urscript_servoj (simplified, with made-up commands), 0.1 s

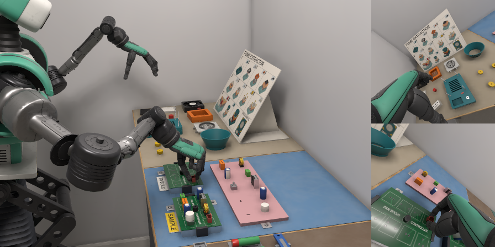R joints 64 58 -74 120 -149 76 -104, 499 -192 40, 3 -1 -100, 98 -19 3, 1, tips 16 35 124, 16 57 126, 7 45 63, -10 43 56, -22 42 51. L joints 34 56 1 121 56 -98 25, 478 332 233, 0 0 -100, -100 0 0, 96, tips 15 12 123, 21 -106 124, 4 -106 125, -13 -107 122, -28 -104 102. Torso joints 235. Base. Camera 141 -1266 622, 28 89 -35, 95 -32 -4
right: servoj([1.1175, 1.0181, -1.2905, 2.0984, -2.5961, 1.3279, -1.8077])
right: rq_move(253)
right: set_thumb([0.016, 0.035, 0.124])
right: set_index([0.016, 0.057, 0.126])
right: set_middle([0.007, 0.045, 0.063])
right: set_ring([-0.010, 0.043, 0.056])
right: set_little([-0.022, 0.042, 0.051])
left: servoj([0.5986, 0.9836, 0.0234, 2.1180, 0.9816, -1.7159, 0.4411])
left: rq_move(0)
left: set_thumb([0.015, 0.012, 0.123])
left: set_index([0.021, -0.106, 0.124])
left: set_middle([0.004, -0.106, 0.125])
left: set_ring([-0.013, -0.107, 0.122])
left: set_little([-0.028, -0.104, 0.102])
set_torso([0.235])
set_base([0.000, 0.000, 0.0000])

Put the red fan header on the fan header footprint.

right: servoj([1.1185, 1.0180, -1.2898, 2.0986, -2.5949, 1.3285, -1.8083])
right: rq_move(250)
right: set_index([0.017, 0.058, 0.126])
right: set_ring([-0.010, 0.041, 0.056])
set_base([0.000, 0.000, 0.0001])
